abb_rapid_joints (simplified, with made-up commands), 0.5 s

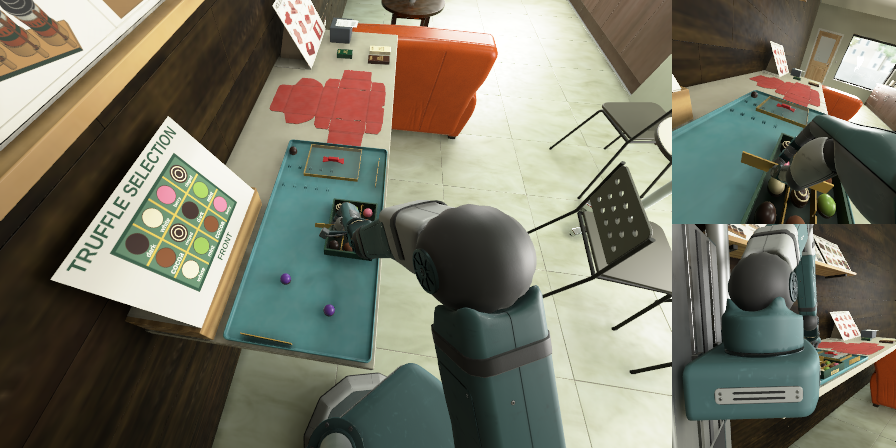R joints -71 44 110 -23 37, 227 591 88, -25 38 -89, 74 67 8, 0, tips 15 40 123, 16 52 125, 7 45 63. Torso joints 710. Base. Head 55 58. Camera -21 229 797, 30 43 -85, 82 -57 0
MoveAbsJ [-71.2,44.1,110.2,-22.7,36.9], v10, fine, tool0;
g_MoveTo 0.0;
Set_thumb [15.4,40.4,123.5];
Set_index [16.5,52.5,125.2];
Set_middle [6.7,44.9,62.8];
Set_torso [710.1];
Set_base [0.0,0.0,0.0];
Set_head [54.9,58.1];

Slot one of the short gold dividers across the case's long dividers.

Set_thumb [17.1,49.4,120.5];
Set_index [17.7,43.3,121.8];
Set_middle [6.7,44.9,63.5];
Set_base [-35.9,0.3,-0.9];
Set_head [54.8,58.1];
